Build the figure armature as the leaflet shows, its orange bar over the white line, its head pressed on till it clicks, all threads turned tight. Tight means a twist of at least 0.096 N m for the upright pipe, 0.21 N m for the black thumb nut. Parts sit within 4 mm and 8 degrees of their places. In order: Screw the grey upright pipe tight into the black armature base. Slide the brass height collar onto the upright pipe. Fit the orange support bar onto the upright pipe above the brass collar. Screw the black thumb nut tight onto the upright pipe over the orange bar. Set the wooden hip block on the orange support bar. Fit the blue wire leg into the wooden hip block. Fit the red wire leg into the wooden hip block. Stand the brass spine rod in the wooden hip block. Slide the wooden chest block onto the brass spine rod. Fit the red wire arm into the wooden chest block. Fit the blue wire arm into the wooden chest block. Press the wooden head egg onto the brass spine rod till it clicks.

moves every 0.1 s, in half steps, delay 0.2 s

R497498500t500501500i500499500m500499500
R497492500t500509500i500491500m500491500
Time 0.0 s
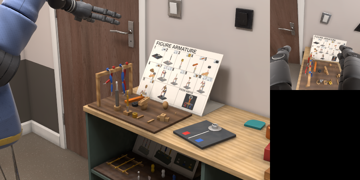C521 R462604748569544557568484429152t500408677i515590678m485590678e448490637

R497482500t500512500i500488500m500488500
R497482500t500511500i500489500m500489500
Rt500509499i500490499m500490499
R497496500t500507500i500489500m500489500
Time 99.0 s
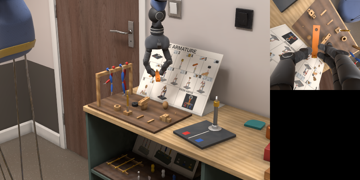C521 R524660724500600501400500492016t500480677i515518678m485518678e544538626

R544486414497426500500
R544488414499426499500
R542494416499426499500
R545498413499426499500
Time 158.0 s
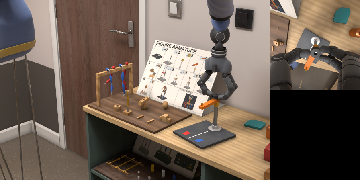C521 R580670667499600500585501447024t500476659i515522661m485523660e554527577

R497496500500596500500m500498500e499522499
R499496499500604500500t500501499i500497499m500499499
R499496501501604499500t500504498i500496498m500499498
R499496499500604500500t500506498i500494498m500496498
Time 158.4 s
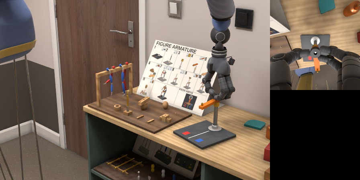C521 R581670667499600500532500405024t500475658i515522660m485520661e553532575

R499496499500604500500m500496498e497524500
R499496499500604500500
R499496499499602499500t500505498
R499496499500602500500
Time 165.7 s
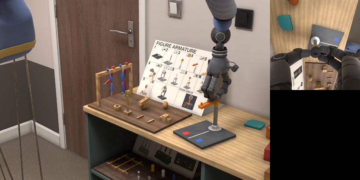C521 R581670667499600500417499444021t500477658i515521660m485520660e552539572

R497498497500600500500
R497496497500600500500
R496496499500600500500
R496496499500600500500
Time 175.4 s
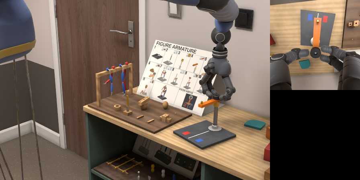C521 R581671666499600499427500569032t500472658i515526661m485526660e551546570

R497496500500402500500e503484511
R496496501500400500500
R497494503500400500500
R497496500499398499500
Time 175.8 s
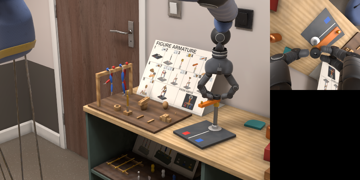C521 R581671667499600500401499513032t500472658i515526661m485526660e551544570

R496496501500398500500e503480514
R494498500500396500500
R496494501501398499500
R496496501500398500500
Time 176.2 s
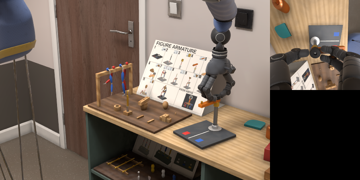C521 R581671667499600500418499442032t500472658i515526661m485526660e552540572

R496496499500396500500
R496496501500396500500
R497496500501396499500e503480517
R496496499500398500500
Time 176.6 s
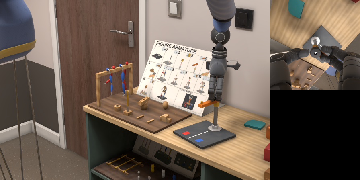C521 R581671667499600500480500402032t500472658i515526661m485526660e553536574

R496494499500396500500
R496496499500396500500
R497496497501398499500
R496496499501412499500
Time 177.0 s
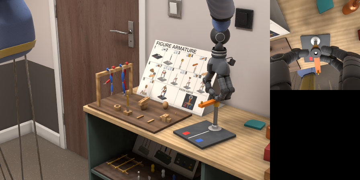C521 R581671667499600500560500420032t500472658i515526661m485526660e553530576

R496496499500452500500
R496496499500484500500
R497496500
hold
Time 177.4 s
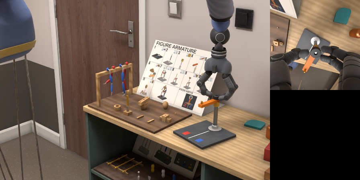C521 R580671667499600500587501450032t500472658i515526661m485526660e554528577

R497496500500502500500t500495500i500506499m500506500
R497494500500504500500t500493501i500508500m500507500
R497492500500510500500i500507500
R497492500500524500500t500497500e500500508
R497494500500542500500e500506508
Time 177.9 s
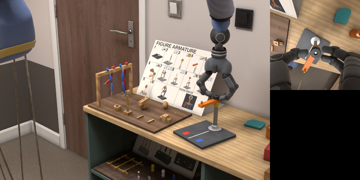C521 R581671667499600500586501450039t500468659i515530660m485530660e554528577

R497494500500560500500
R499496499500572500500
R499498499500580500500
R497498500500582500500
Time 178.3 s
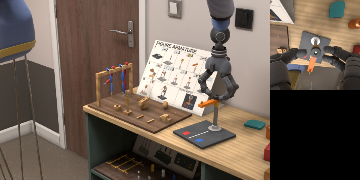C521 R581670667499600500569501428045t500465658i515533660m485533660e554529576

R497496500500584500500
R499496499499586499500
R499496499500586500500
R499498499500584500500e499518504
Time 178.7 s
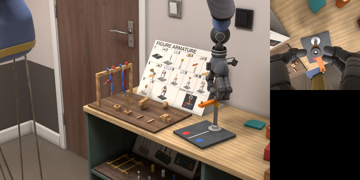C521 R581670667499600500517500401045t500465658i515533660m485533660e553533574

R499496499500584500500
R499496501500584500500
R499496499500584500500
R499496499500584500500
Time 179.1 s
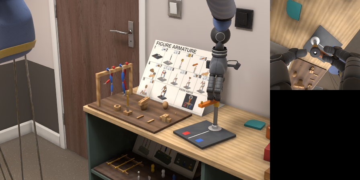C521 R581670667499600500456500410045t500465658i515534660m485533660e553536573

R496496499500586500500e499514504
R497496500500584500500
R497496500500584500500
R497498497500584500500
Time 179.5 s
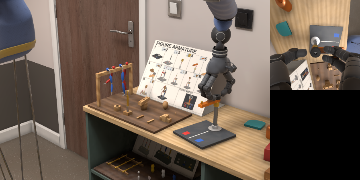C521 R581670667499600500412499452045t500465658i515534660m485533660e552539572

R497496497500584500500
R497498497500580500500
R497496500500572500500
R496496499500560500500
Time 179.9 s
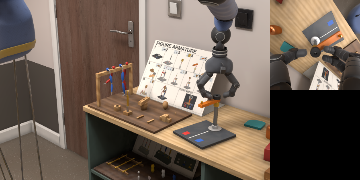C521 R581670667499600500401499512045t500465658i515534660m485533660e552543570

R496496499500542500500e500504508
R496496499500524500500
R497496500500510500500
hold
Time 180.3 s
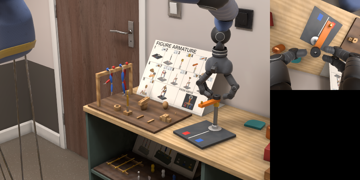C521 R581670666499600500415499553045t500465658i515534660m485533660e551545570

hold
R497504500
R497512500
R497516500500496500500
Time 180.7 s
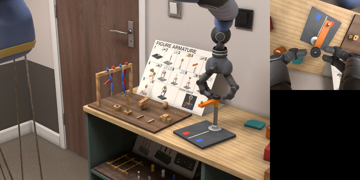C521 R581670666499600500417499556045t500465658i515534660m485533660e551544570

R497512500500492500500
R496508499499486499500
R496504499500482497500
R497500500501480499500
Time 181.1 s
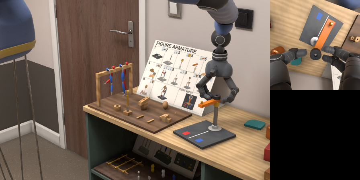C521 R581674667499600500415499553045t500465658i515534660m485533660e551546571

R499498499500480500500
R497496500500484500500
R497496500500490500500
hold
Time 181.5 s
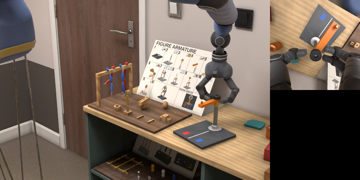C521 R581674667500600500408500540045t500465658i515534660m485533660e551546571

R497496500500498500500
hold
hold
hold
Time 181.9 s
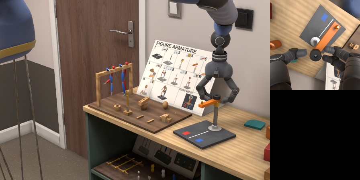C521 R581674667499600500407499537045t500465658i515534660m485533660e551546571

R496496499500512500500
R496494499500524500500
R497486497500524500500
R497478500500518500500
R497476500500510500500
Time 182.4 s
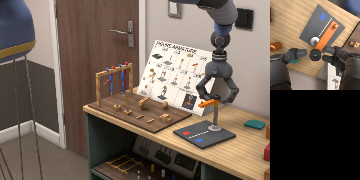C521 R581674666499600500412499547045t500465658i515534660m485533660e551546571

R497480500500504500500
hold
hold
hold
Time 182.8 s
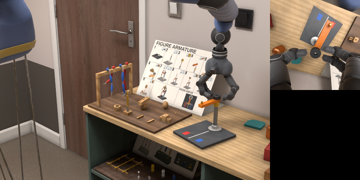C521 R581670666499600500415499553045t500465658i515534660m485533660e551545570

Rt500503500i500495500m500495500
R496496499500494500500
R497498500500470500500t500503500i500495500m500495500
R497498500500440500500t500502500i500499500m500499500
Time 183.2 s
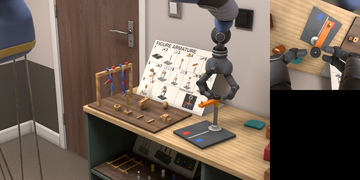C521 R581670667499600500415499552042t500467658i515532660m485531660e551545570

R496498501501418499500t500507498i500496498m500496498e503490511
R497496503501406499500t500501500i500499500m500499500
R497496500499402499500t500505498i500495498m500495498
R497496500499398499500t500498501i500501501m500501501
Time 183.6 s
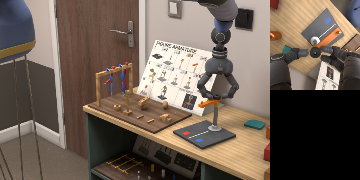C521 R581671667499600500400499509033t500472658i515528659m485527659e552543570

R496496501500396500500t500503499i500497499m500497499e503482514
R496496501500396500500t500499501i500500501m500500501
R496496501500396500500t500500501i500500501m500501501
R494496500500398500500i500501501
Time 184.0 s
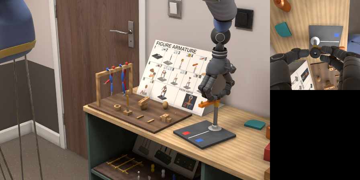C521 R581671667499600500427499432030t500473657i515525659m485525659e552538573

R496496499500398500500e502482510
R497496500501396499500
R497496500500396500500
R496496499500398500500
